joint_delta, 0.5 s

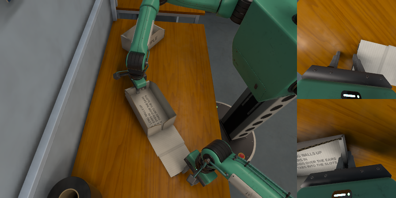R joints 91 33 -108 98 -91 73 -129, 586 -142 15, 0 0 -100, 23 -97 0, 9. L joints 82 65 -102 128 59 -77 86, 475 310 15, 25 10 -96, 31 -95 -2, 42. Torso joints 571. Base. Camera 684 395 789, -15 -52 -84, -97 24 3

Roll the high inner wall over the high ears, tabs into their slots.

R489496493492492492498498 L528522539459680520434509 T498 B500500500
